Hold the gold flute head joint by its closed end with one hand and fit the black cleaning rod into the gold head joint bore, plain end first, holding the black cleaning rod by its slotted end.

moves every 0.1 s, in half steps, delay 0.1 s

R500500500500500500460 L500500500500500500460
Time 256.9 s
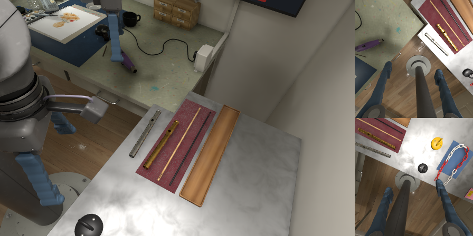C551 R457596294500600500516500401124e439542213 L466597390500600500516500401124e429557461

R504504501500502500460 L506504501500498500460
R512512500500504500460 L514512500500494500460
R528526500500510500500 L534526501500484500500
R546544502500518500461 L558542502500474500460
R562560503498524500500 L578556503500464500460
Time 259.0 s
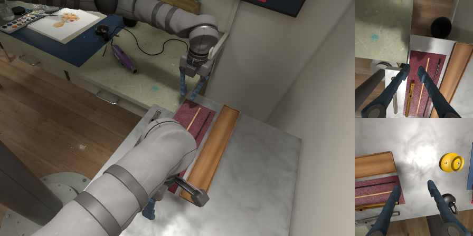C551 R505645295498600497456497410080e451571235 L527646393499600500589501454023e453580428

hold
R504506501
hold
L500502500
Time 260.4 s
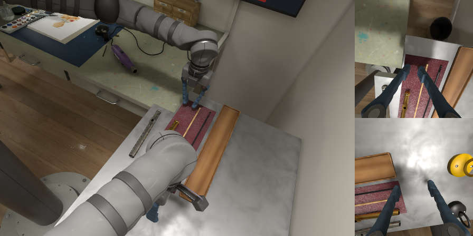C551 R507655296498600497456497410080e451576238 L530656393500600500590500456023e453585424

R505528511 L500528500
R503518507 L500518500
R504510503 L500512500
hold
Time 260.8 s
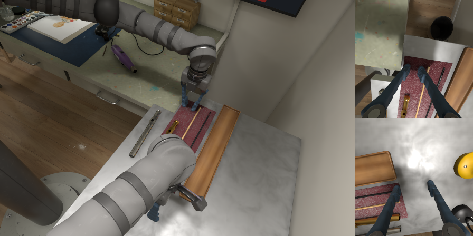C551 R507660297499600498455497411079e451579240 L530660393500600500590500456023e453586423

R502510502 L500512498
hold
hold
R503504505 L500510498
R505502509 L500508498
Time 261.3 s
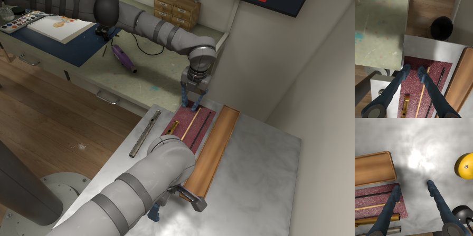C551 R507660297499600498456498410079e451579240 L530660393500600500590500456023e453586423

R510500518
R514502528
R519502539e512508546
R522504546
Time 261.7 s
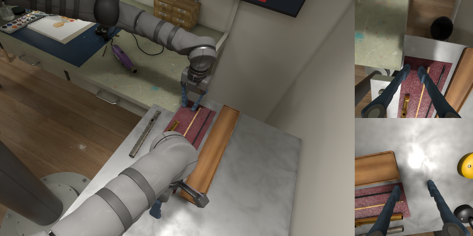C551 R509659300499600498455498410080e452579242 L530660393500600500590500456023e453586423

R525506552 L500508500
R525506554
R526508556
R526510558
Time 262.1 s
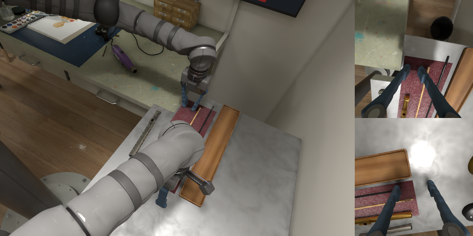C551 R513659307499600499455498411079e454579250 L530660393500600500590500456023e453586423

R526510560 L500508498
R526510560
R528512560
R528512560
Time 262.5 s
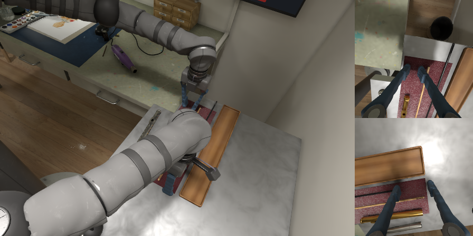C551 R517658316499600499455499410079e455579262 L530660393500600500590500456023e453586423

R528512559
R525512554
R518512543
R512512532
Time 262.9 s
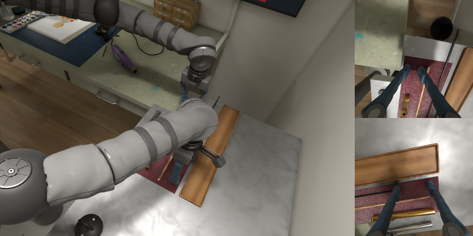C551 R522658324499600499456499410079e455578276 L530660393500600500590500456023e453586423

hold
hold
hold
hold
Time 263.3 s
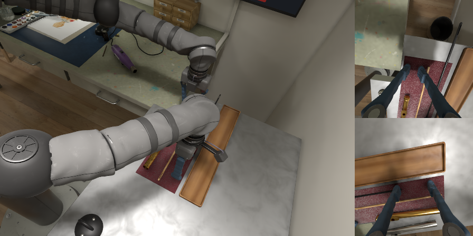C551 R523658327499600499455499411079e454577284 L530660393500600500590500456023e453586423

hold
R498502502498500502461 L500502498
R496490501 L500494498
R496466501498502502500 L500478498
R495442503498510500500 L500460500
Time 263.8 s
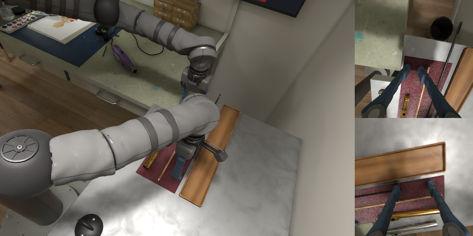C551 R523658328499600499455499410080e454577284 L530660393500600500590500456023e453586423

R495434522503532496500 L505444505500500498500
R492446543507558493500 L513440510499500494500
R489466563511578491500 L529454520496500487500
R488482573513588492500e497514504 L546468533493500481500
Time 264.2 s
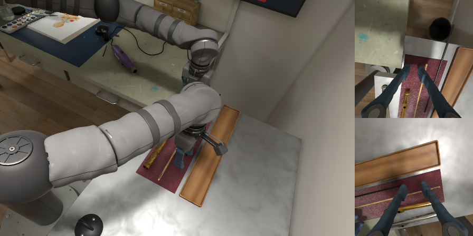C551 R522650330500600499444499417040e455573281 L531653393501600500590499456023e453583425

R489492577515592492500e494522511 L559488541489500476500
R487496577517592494500e492528515 L567498544490500472500
R487498579517592494500 L570504546490500470500
R489498577519592495500 L572504547490500468500
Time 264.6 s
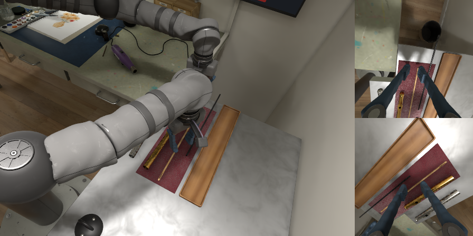C551 R520648342506600505413507452040e455575282 L539650398512599495589487456023e452583428

R489498579521592497500 L570506548488500468500
R489498579523592497500e493514523 L570506548488500468500
R487498577524590499500e493512523 L568506546489498466500
R490498571522586499500e493504521 L565506543488498468500
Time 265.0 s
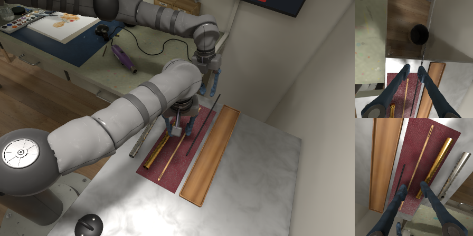C551 R518647354511599511401512500040e453579286 L550650405527596489586471457023e450585430

R492500559520570501500e495504520 L554504536492498473500
R494500546516552502500 L540502528493500479500
R496500526510532501500
L513500508
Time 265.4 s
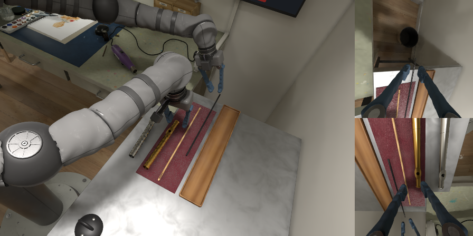C551 R517647363517597515409509540040e452579289 L558651411541590485581457460023e449588430

hold
hold
hold
hold
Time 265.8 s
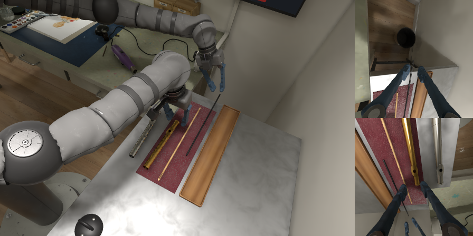C551 R517647365518597516412508546040e452580290 L560651412543589484579454460023e448589430

R498506500500500500492 L500506498502500502500
R494512499500498500500 L501512494
R490524497498498502500 L503522490503500507500
R487534494498496502500 L504530488505500509500
R488542496 L508536487505498511500
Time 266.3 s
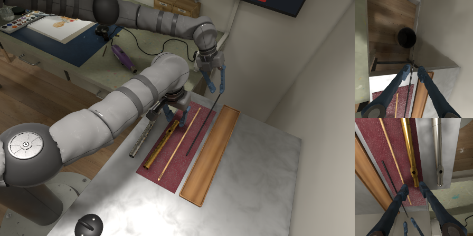C551 R516649365517597516411508546032e452580290 L560653412542589484580456460023e449589428

R494546499 L510538487
R500544502498498500500 L511534491
R501538504 L509532495502500502500
R501528504 L508522497
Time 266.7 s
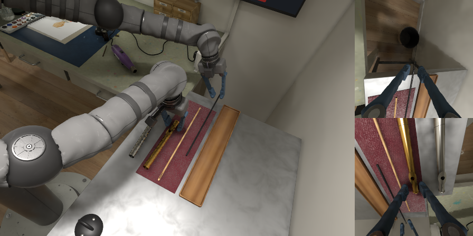C551 R515656365516597515411508544032e451584290 L562659410538591486582460460023e454588420

R504516503 L507514497
R502510500
hold
R500502500
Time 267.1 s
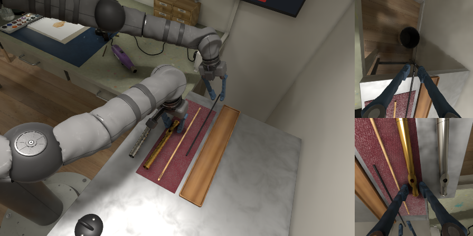C551 R515659365516598515411508544032e450585293 L562661409538592486582460459023e455587416

hold
hold
R500500500500500500468 L500502500500500500477
hold
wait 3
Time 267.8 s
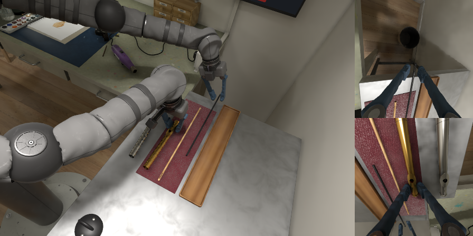C551 R515659365516598515411508544018e450585293 L563661409538591486582460459019e456587415

hold
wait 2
R500490500 L500496500
R500478500 L500494500
R500450500 L498488498
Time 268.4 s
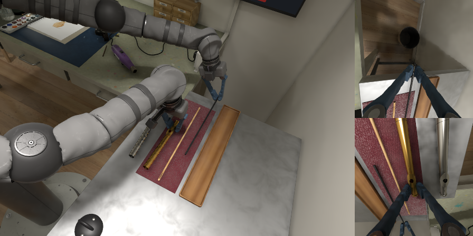C551 R515659365516597515411508544017e450585293 L563661409538591486582460459004e456587415

R500424498500502500500 L498482498
R497398492500508500500 L499476496
R491388480500518502500 L497472495
R480400457500540502500 L497468495
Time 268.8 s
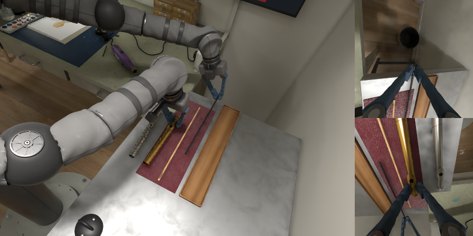C551 R515649365517597515411509545017e452580290 L562659409538591486582460459004e455587417

R469424433500564502500 L496468497
R462456414500582502500e517474407 L499466496
R457478405500590502500e515474409 L499466496
R455490401500594502500e510474417 L499464496
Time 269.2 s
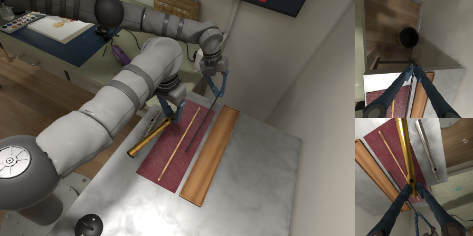C551 R511636357521597510426508567017e456574278 L562654408538591486582460459004e454586421

R453496401500596502500e507468424 L497464495
R454498399500596502500e504470430 L497462493
R451498400498596502500e503464436 L497462495
R451498400498596502500e500470439 L497460495500500502500
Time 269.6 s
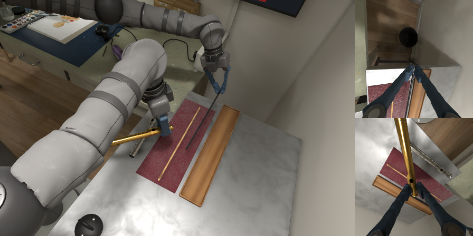C551 R505634342523597500468508594017e457570265 L562649408538591486582460459004e454584423

R451498400497596504500 L494460497
R451498400499596504500e494482443 L490460497501500504500
R453498401500596502500e492482440 L486462500503500507500
R453498403500596502500 L478462501505500511500
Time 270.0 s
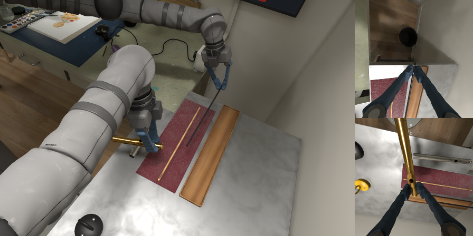C551 R497634327520597489517508598017e457566255 L561643407537592487582461459004e453581425

R453498402498596502500 L471466504506500513500
R454498409498596502500 L465472507508500515500
R457498415500596502500e487494446 L460476509509500520500e503480505
R460498426500596502500 L456484512509500521500
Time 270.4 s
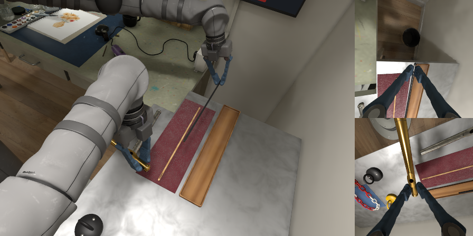C551 R490634312512597481563507578017e455565246 L557637408532594489584466458004e453578427

R465498434500596502500 L454486514509498521500
R468498441500594502500 L454490514511498524500
R473498448500594502500 L451494515511500524500
R476498454500594502500e487510466 L452494513511500524500
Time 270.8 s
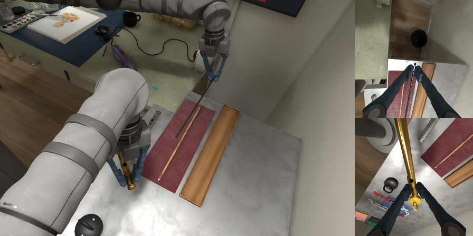C551 R484633301501598478593507537017e453566238 L550635410522597495587478457004e454575428

R479498461498594502500e486510468 L451494515511500524500
R480498469498590500500 L454494514511500522500
R482498473500584500500 L458494514509500521500
R487500480500566500500 L466496509508500517500
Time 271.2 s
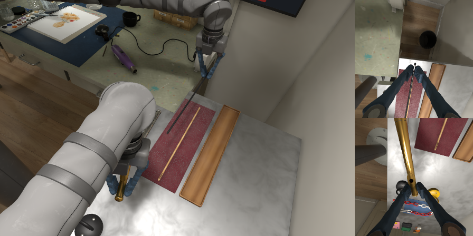C551 R481633295490597480599508488017e450568233 L543634412510599500589491456004e454572428

R492498485500548500500 L475498507506498513500
R495500491 L485498504
R499500496500514500500
hold
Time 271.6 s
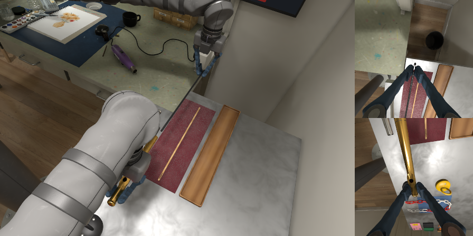C551 R479633292484597484591508459017e449571230 L539634413503600504590499456004e455570428

hold
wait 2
R502498502 L500500498
R503498507 L498500498
R506498513 L499500496
